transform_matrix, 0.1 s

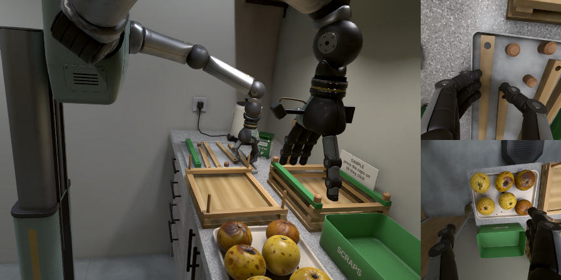R 505 -454 302, 0 0 -100, 0 100 0, 126, tips 0 -75 145, 23 74 147, 0 74 147, -23 74 147. L 630 279 36, -5 0 -100, -100 -4 5, 34, tips 0 27 145, 23 -25 146, 0 -25 147, -23 -25 147. Base. Camera 198 -934 521, 21 93 -31, 98 -19 8
right matrix: -1.000 0.000 -0.002 0.505 0.000 1.000 0.001 -0.454 0.002 0.001 -1.000 0.302; gripper: 0.126; thumb: 0.000 -0.075 0.145; index: 0.023 0.074 0.147; middle: 0.000 0.074 0.147; ring: -0.023 0.074 0.147
left matrix: 0.042 -0.998 -0.051 0.630 -0.999 -0.042 -0.003 0.279 0.001 0.051 -0.999 0.036; gripper: 0.034; thumb: 0.000 0.027 0.145; index: 0.023 -0.025 0.146; middle: 0.000 -0.025 0.147; ring: -0.023 -0.025 0.147
base: 0.000 0.000 0.000

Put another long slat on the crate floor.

right matrix: -1.000 0.000 -0.002 0.505 0.000 1.000 0.000 -0.454 0.002 0.000 -1.000 0.302
left matrix: 0.034 -0.998 -0.059 0.629 -0.999 -0.034 0.004 0.280 -0.006 0.059 -0.998 0.034; thumb: 0.000 0.026 0.145; ring: -0.023 -0.026 0.147
